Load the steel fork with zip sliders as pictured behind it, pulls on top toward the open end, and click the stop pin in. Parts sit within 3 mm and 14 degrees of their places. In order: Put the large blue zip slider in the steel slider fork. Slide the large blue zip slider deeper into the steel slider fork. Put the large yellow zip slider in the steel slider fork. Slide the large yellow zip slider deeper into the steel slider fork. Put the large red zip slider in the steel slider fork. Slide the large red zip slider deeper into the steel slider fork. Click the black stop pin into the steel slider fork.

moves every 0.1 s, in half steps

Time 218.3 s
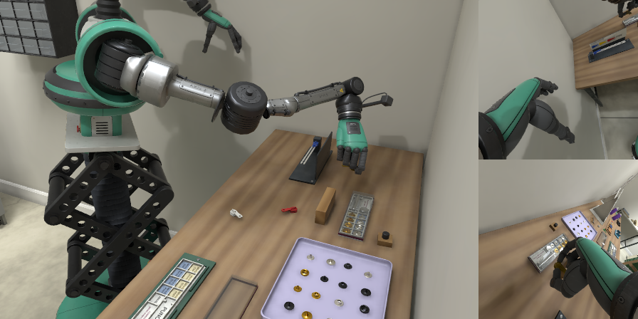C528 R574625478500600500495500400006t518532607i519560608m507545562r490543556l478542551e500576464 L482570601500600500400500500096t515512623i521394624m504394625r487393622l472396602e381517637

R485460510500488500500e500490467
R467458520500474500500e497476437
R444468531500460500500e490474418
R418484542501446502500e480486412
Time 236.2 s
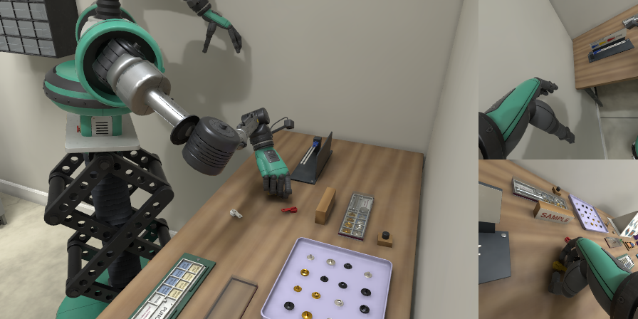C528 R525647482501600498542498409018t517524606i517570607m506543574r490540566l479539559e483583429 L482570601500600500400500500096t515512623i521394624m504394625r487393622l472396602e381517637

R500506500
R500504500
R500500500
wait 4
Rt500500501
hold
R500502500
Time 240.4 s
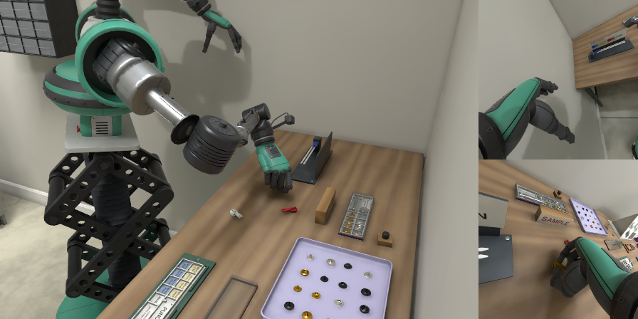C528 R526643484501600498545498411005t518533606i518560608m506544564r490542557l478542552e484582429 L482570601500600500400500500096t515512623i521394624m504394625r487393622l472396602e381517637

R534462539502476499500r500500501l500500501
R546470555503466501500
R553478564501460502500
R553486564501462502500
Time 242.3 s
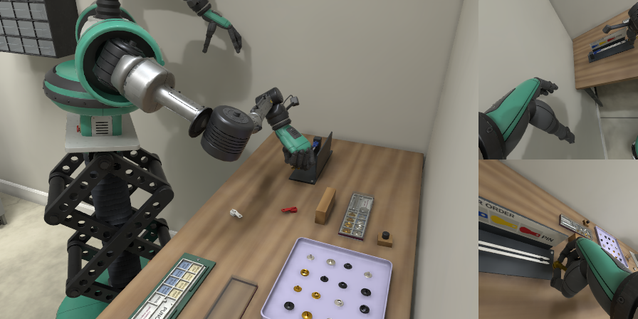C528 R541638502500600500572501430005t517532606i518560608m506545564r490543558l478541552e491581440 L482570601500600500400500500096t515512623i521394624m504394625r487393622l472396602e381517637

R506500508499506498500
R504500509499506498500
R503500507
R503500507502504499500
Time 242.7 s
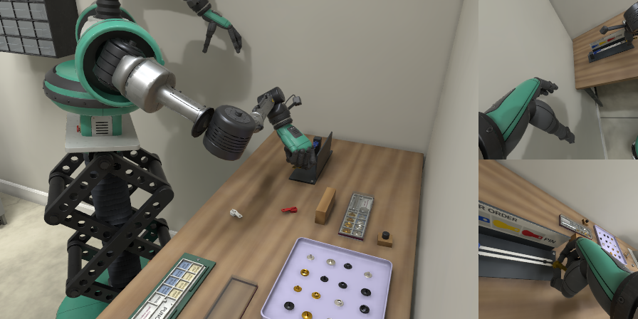C528 R542638503500600500569500428005t517532606i518560608m506545564r490543558l478541552e492582443 L482570601500600500400500500096t515512623i521394624m504394625r487393622l472396602e381517637

R503500507504506498500
R503500505503508496500
R503500505501508497500
R503500505501508497500
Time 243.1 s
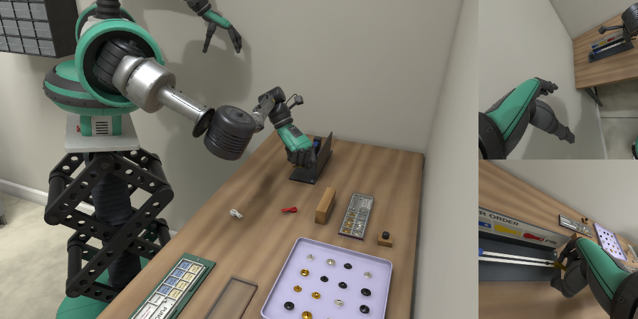C528 R543638505502600501566500425005t517532606i518560608m506545564r490543558l478541552e492583445 L482570601500600500400500500096t515512623i521394624m504394625r487393622l472396602e381517637

R500500504502504499500
hold
hold
hold
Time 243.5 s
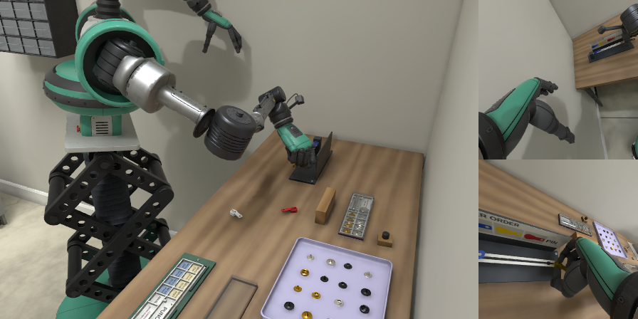C528 R543638505502600502564500424005t517532606i518560608m506545564r490543558l478541552e493583445 L482570601500600500400500500096t515512623i521394624m504394625r487393622l472396602e381517637

R500500500507496492500
R500500500517492481500
R502500499523490474500
R501498497526488472500
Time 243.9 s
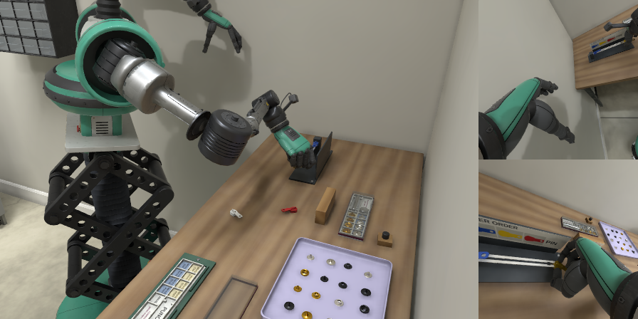C528 R544638506513599512568500426005t517532606i518560608m506545564r490543558l478541552e490583440 L482570601500600500400500500096t515512623i521394624m504394625r487393622l472396602e381517637

R502498499527486474500
R500498500527486474500t500502499
R500498500528488475500
R502500499530488475500
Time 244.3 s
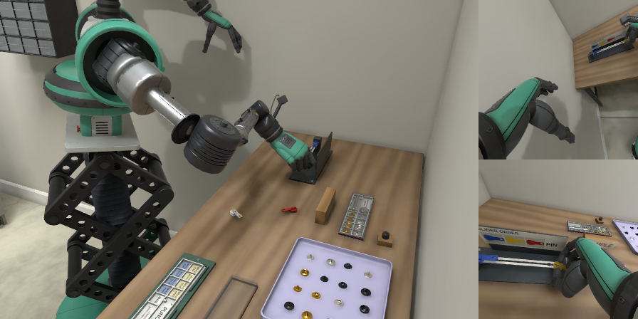C528 R545638506530589534575500434005t517532607i518560608m506545564r490543558l478541552e484582429 L482570601500600500400500500096t515512623i521394624m504394625r487393622l472396602e381517637

R502500499530490475500e474486459
R501500502529494477500
R503498505525498479500
R502498508524502482500
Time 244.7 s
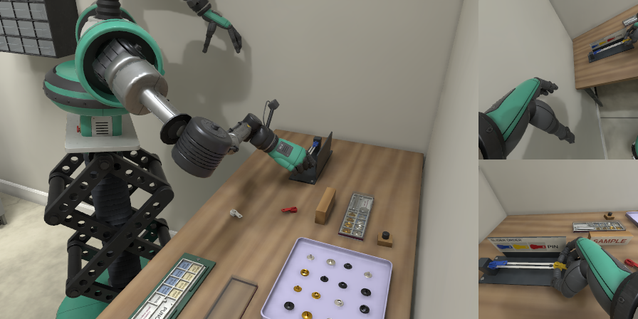C528 R546637508542576551577500437005t517532607i518560608m506545564r490543558l478541552e479581423 L482570601500600500400500500096t515512623i521394624m504394625r487393622l472396602e381517637

R501500506516504488500
R501500502508502494500
Rt500502498
Rt500503498i501495498r500500499
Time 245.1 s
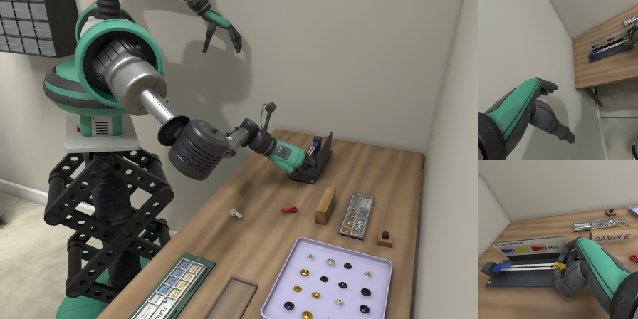C528 R546637508545571554577500436005t517532607i518560608m506545565r490543558l478541552e478582422 L482570601500600500400500500096t515512623i521394624m504394625r487393622l472396602e381517637

Rm500500499l500500499
Rt500502499i500496499
Rt500501500i500499500m500500499r500500501l501500500
Rt500499500i500501500m500500501r500500501l500500501
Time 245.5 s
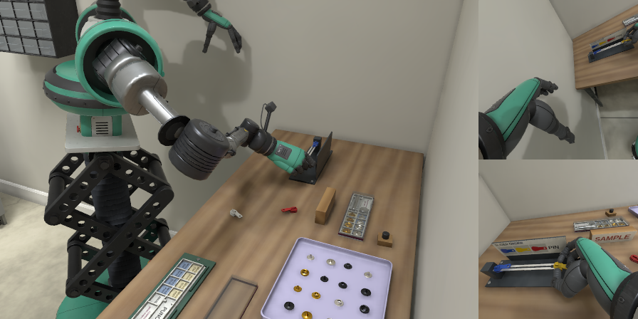C528 R546637508545571554577500436005t517532607i518560608m506545564r490543557l478541552e478582422 L482570601500600500400500500096t515512623i521394624m504394625r487393622l472396602e381517637

Rt500498500i500502500m500500501
Rt500497500i500502499
Rt500497500i500503499
Rt500497500i499504500m500499502r500499502l501500501
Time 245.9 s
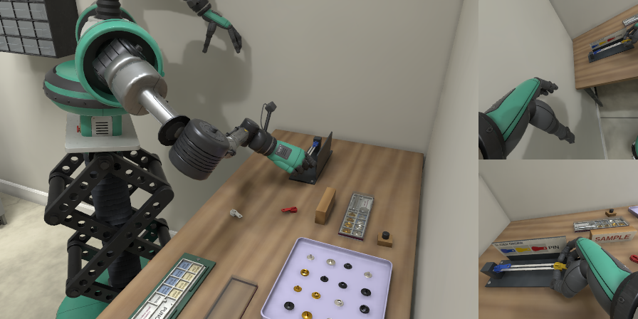C528 R546637508545571554576500436010t517529607i518563607m506545565r490543558l478541553e478582422 L482570601500600500400500500096t515512623i521394624m504394625r487393622l472396602e381517637

Rm500499505r500500502l501498503
Ri499503500m500499505r500500502
Rr500500502
Ri500502500m500500502l500500502
hold
R499500498498500501500r500499501
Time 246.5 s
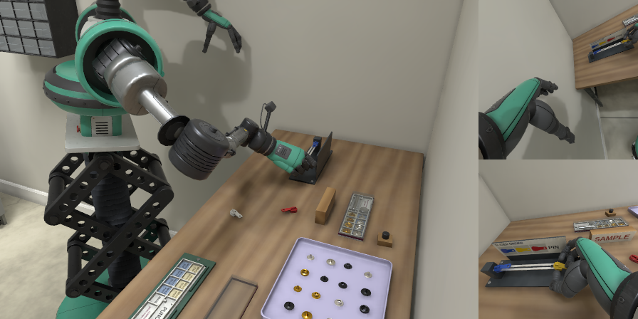C528 R546637508546571554576500435012t517527607i517566608m506543570r490542561l478540556e478582422 L482570601500600500400500500096t515512623i521394624m504394625r487393622l472396602e381517637

R497500495492498506500
R493500490484496512500i500501500r500499501
R489498485475494521500
R482496482466494527500i500499500m500500502r500500502l501500501
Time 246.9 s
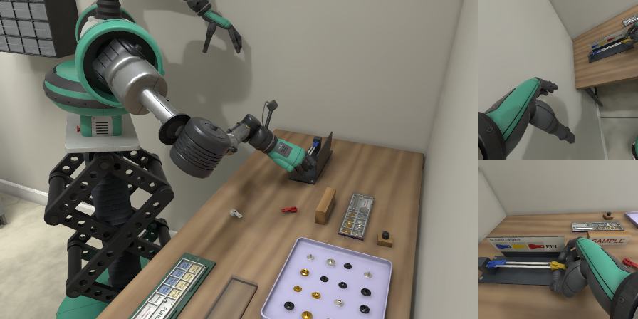C528 R545637506539579547578500437013t517527607i517568608m506544570r490541562l478540557e479580422 L482570601500600500400500500096t515512623i521394624m504394625r487393622l472396602e381517637

R481496478461494530500r500500502
R479496479461494530500m500500503r500500502l500500502
R479498484462494527500r500500502
R478498491467494524500
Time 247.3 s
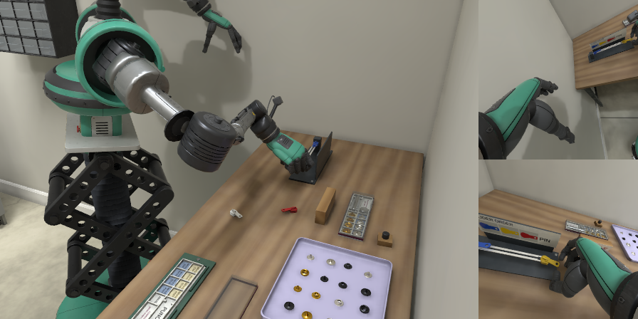C528 R540637501519595525580500440013t517527607i517566608m506543573r490541565l478540559e482578425 L482570601500600500400500500096t515512623i521394624m504394625r487393622l472396602e381517637

R478498500474496519500r500499501l501499501
R483498506480498514500e522500527
R493500514485500510500
R503498521490500507500
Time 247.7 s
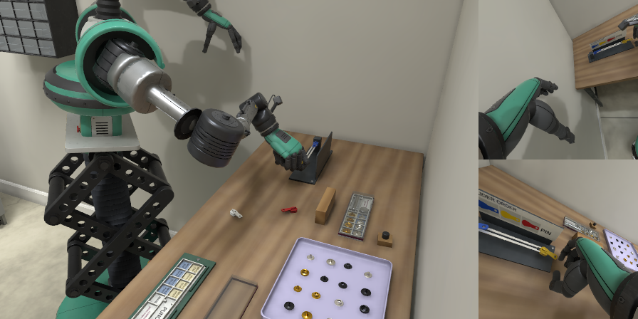C528 R536637502508599511581500442013t517528607i517566608m506544574r490540566l479539560e486579430 L482570601500600500400500500096t515512623i521394624m504394625r487393622l472396602e381517637

R510496526492500506500
R515494531494500505500
R517496536495500503500
R521500543496498502500
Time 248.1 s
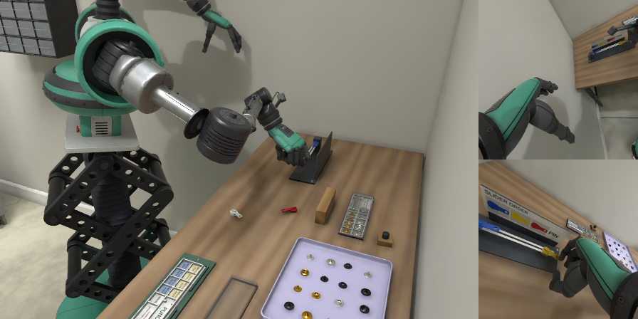C528 R538636507505600506581500442013t517528607i517567608m506544574r490540566l479539560e490581438 L482570601500600501400500500096t515512623i521394624m504394625r487393622l472396602e381517637

R522498547
R523498549
R524498546
R525498543
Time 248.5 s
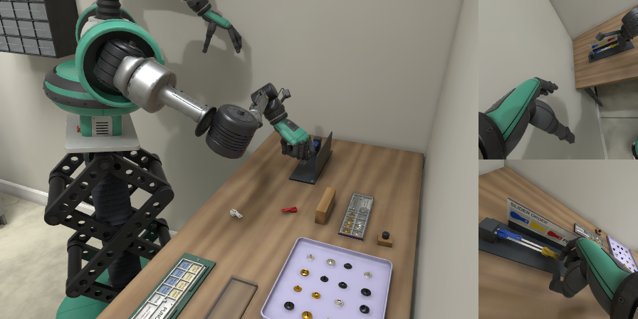C528 R542636515504600505582500442013t517528607i517566608m506544574r490540566l479539560e494583447 L482570601500600500400500500096t515512623i521394624m504394625r487393622l472396602e381517637

R524498537
R522500532
R518500523
R512500516
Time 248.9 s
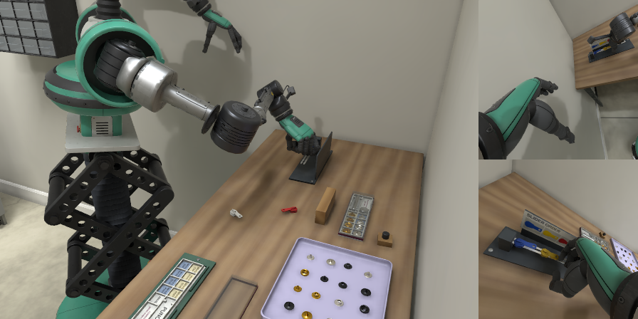C528 R547636522504600505582500442013t517528607i517566608m506544574r490540566l479539560e496583455 L482570601500600500400500500096t515512623i521394624m504394625r487393622l472396602e381517637

R508498512
R503500507
R502500504
hold
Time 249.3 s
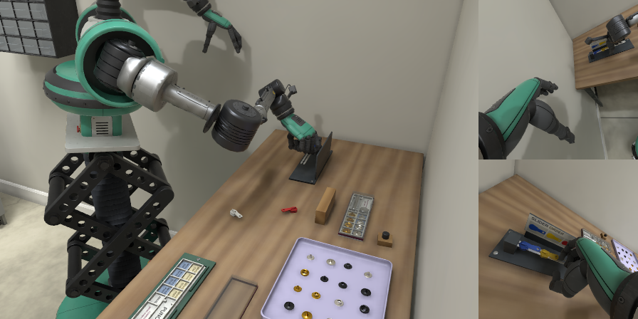C528 R549636525504600505582500442013t517528607i517566608m506544574r490540566l479539560e496584457 L482570601500600500400500500096t515512623i521394624m504394625r487393622l472396602e381517637

hold
hold
hold
R497498499t500497500i499503500
R496496495
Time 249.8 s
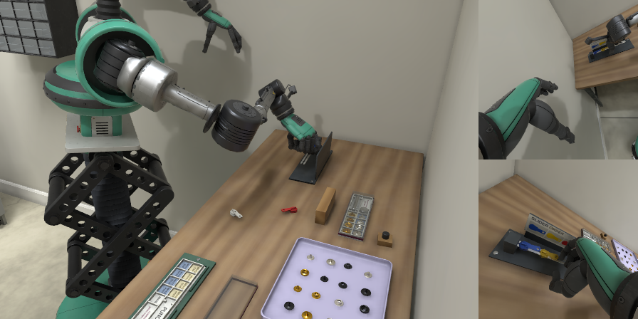C528 R548636525504600505582500442015t517526607i517568608m506544574r490540566l479539560e496584457 L482570601500600500400500500096t515512623i521394624m504394625r487393622l472396602e381517637

R488488488500502500500i500503500
R476480478500504500500i500501500e500488476
R462478463500508500500
R452480446498514501500
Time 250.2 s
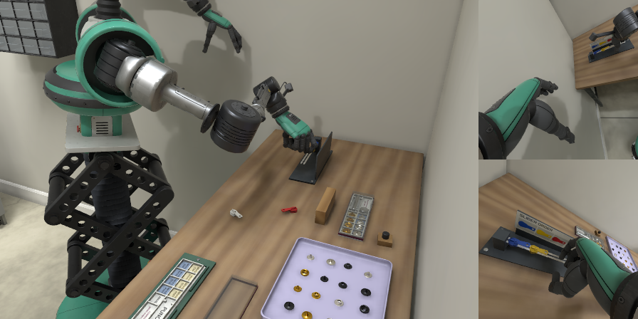C528 R543633519505600505579499439017t517525607i517570608m506544574r490540566l479539560e495582452 L482570601500600500400500500096t515512623i521394624m504394625r487393622l472396602e381517637

R443490427499522503500
R437498415497528504500
R439504405497532504500
R446506402497534504500e468490433
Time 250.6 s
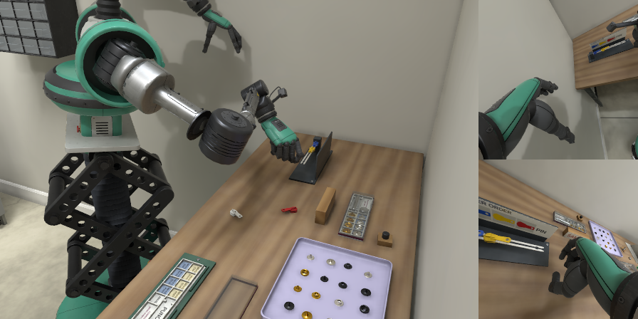C528 R531632502504600503566500425017t517525607i517570608m506544574r490540566l479539560e490582439 L482570601500600500400500500096t515512623i521394624m504394625r487393622l472396602e381517637

R464504397498534505500e468482433
R483504395498534505500e467476436
R505504391497534504500e467476440
R520506393497532504500e470470448
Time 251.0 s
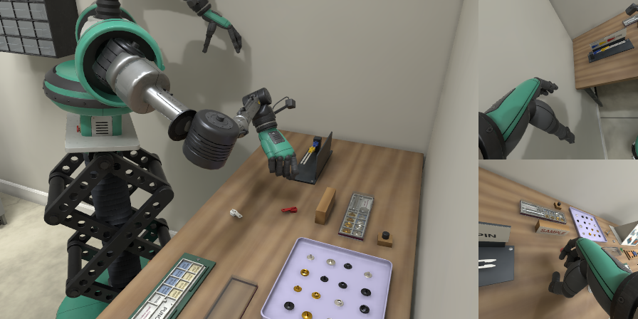C528 R528633481503600501547500412017t517525607i517570608m506544574r490540566l479539560e483578426 L482570601500600500400500500096t515512623i521394624m504394625r487393622l472396602e381517637

R520516402497528504500
R513526416497524504500
R505536436499520503500
R500538453499516503500
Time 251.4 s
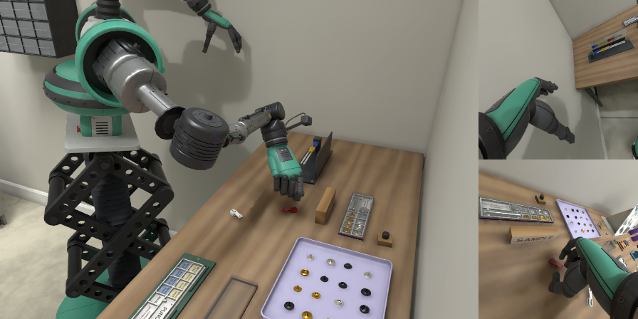C528 R531638466500600500534500406017t517525607i517570608m506544574r490540566l479539560e478574419 L482570601500600500400500500096t515512623i521394624m504394625r487393622l472396602e381517637

R495532471
R497520484500504500500
R498508492
R499502498500502500500
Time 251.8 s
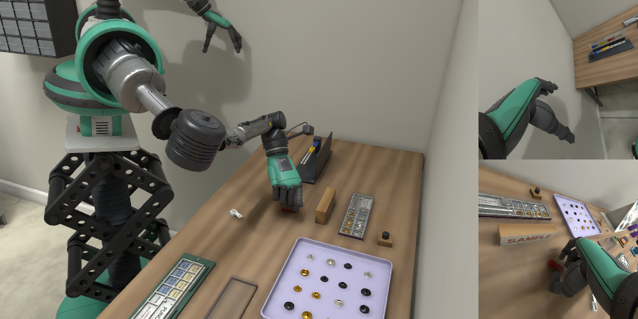C528 R530643462500600500529500404017t517525607i517570608m506544574r490540566l479539560e477574417 L482570601500600500400500500096t515512623i521394624m504394625r487393622l472396602e381517637

hold
hold
hold
R500500500
R502504499
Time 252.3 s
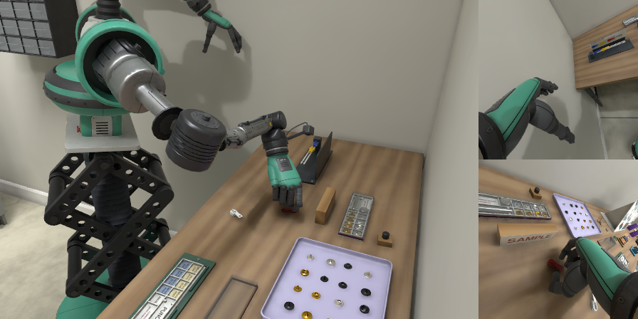C528 R530643462500600500529500404017t517525607i517570608m506544574r490540566l479539560e477575418 L482570601500600500400500500096t515512623i521394624m504394625r487393622l472396602e381517637

R504508498497500499500
R505510497
R505510497497500499500
R505510497
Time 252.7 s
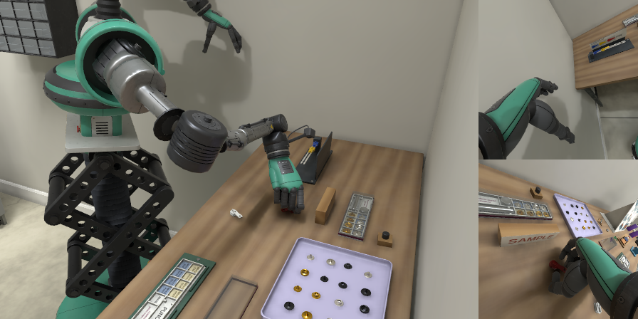C528 R531645461500600499529499404017t517525607i517570608m506544574r490540566l479539560e477576418 L482570601500600500400500500096t515512623i521394624m504394625r487393622l472396602e381517637

R504510500497500499500
R504510500
R504510500
R504510498499502498500
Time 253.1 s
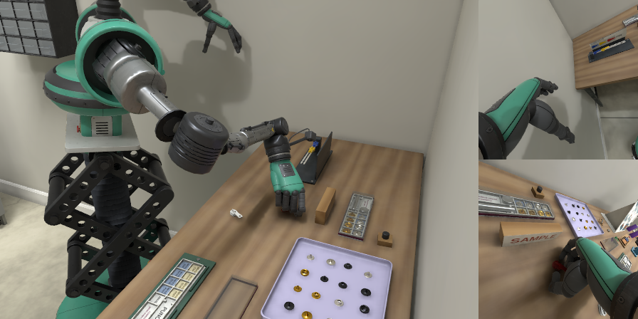C528 R532647461501600498529498404017t517525607i517570608m506544574r490540566l479539560e478577420 L482570601500600500400500500096t515512623i521394624m504394625r487393622l472396602e381517637

R502508499
R499506498
R500500500
hold
Rt500499500
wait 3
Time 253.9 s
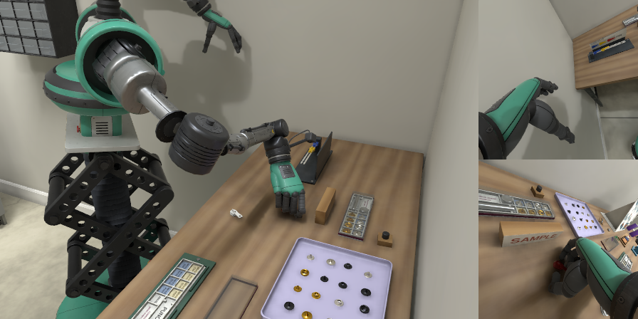C528 R532648461501600497528497404018t517524606i517570608m506544574r490540566l479539560e478577420 L482570601500600500400500500096t515512623i521394624m504394625r487393622l472396602e381517637

hold
R500502500
R500506500
hold
R499506498
hold
Rt501500501
hold
Rt501503501i500497500
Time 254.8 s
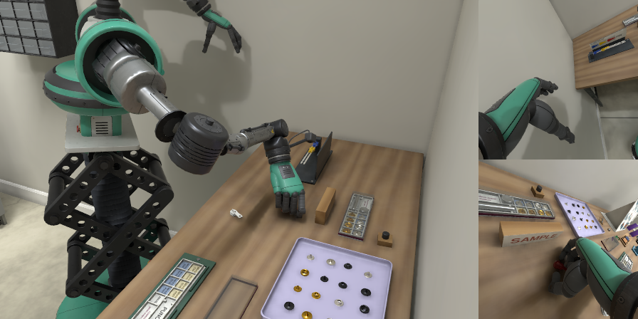C528 R532648461502600498528497404018t517524606i517570607m506544574r490540566l479539560e478577420 L482570601500600500400500500096t515512623i521394624m504394625r487393622l472396602e381517637

R500508500t501505500i501495500
hold
R499510498i501495500
Ri500496501
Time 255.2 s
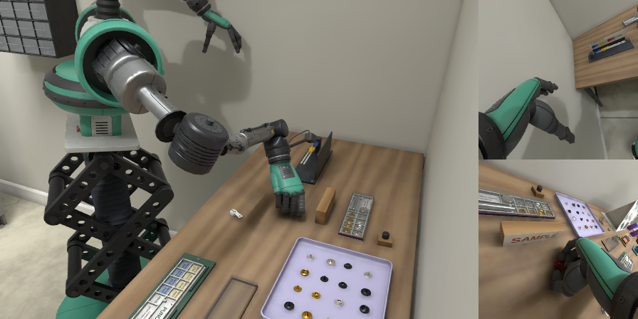C528 R532648461502600498528497404011t517528605i518564607m506544574r490540566l479539560e478578420 L482570601500600500400500500096t515512623i521394624m504394625r487393622l472396602e381517637

Ri500496501
Rt500503501i500496501
R499510498t500504501i500496501
Rt500504501i500496501
